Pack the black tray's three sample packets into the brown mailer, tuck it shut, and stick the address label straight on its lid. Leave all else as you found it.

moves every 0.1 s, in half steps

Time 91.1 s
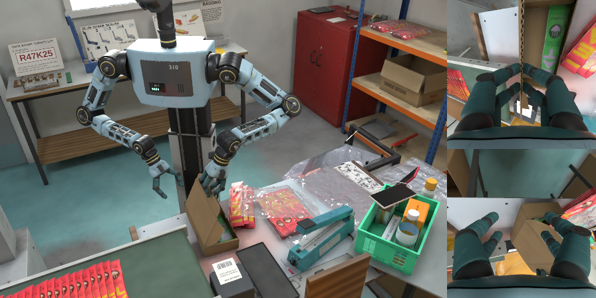C534 R435753554544583465580482558071t519457631i519543631m481543631r481457632e348691613 L476729520464593489586537534000t518506630i519493630m481493630r481506630e554676576

R526490533471510527500e561522565 L492488496507496480500
R517496523481508517500e540512542 L494492498505498488500
Re523506519
hold
R500500502500500502500
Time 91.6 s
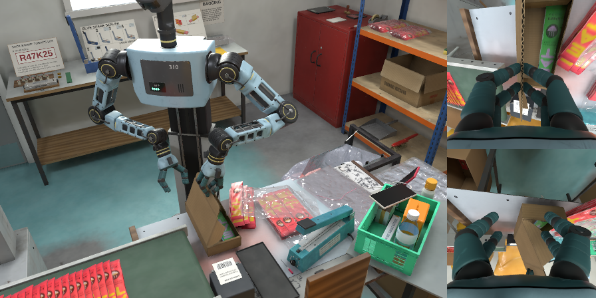C534 R439751558532582452584500554071t519457631i519543631m481543631r481457632e356694622 L475728519473596491589528537000t518506630i519493629m481493629r481506630e550680571

hold
hold
hold
L488488495500500494500
L476480491503498488500
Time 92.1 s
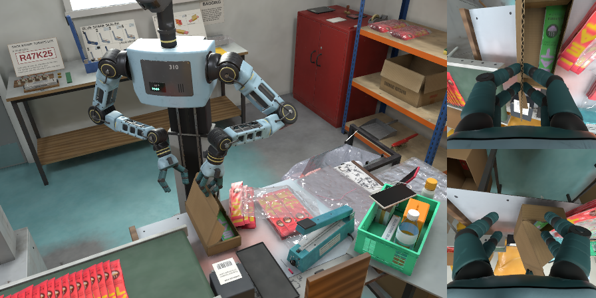C534 R439751558531582452584500555071t519457631i519543631m481543631r481457632e356694621 L474727519474596492589527537000t518506630i519493629m481493629r481506630e549680570

L471476485505498482500
L469478484507498480500
L473484487509498476500
L476488491511500473500
L480492493514500469500t500480488i500533474m500534472r500468477e437512433
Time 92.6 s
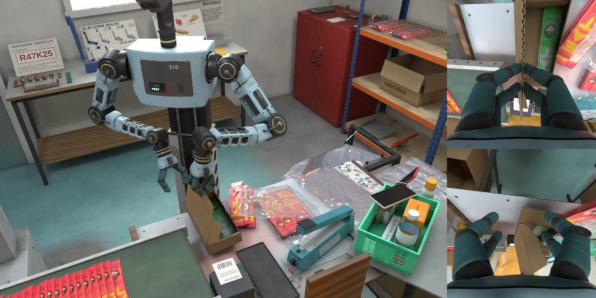C534 R439751558531582452584500555071t519457631i519543631m481543631r481457632e356694621 L469724516490600498592510539000t518506630i519493629m481494629r481506630e538686559

L480492491514500469500e443500427
L482494491514500467500e448488425
L482494491514500469500e447482427
R500500502 L484496493514502469500e451476430
L486496495514502469500e457462426
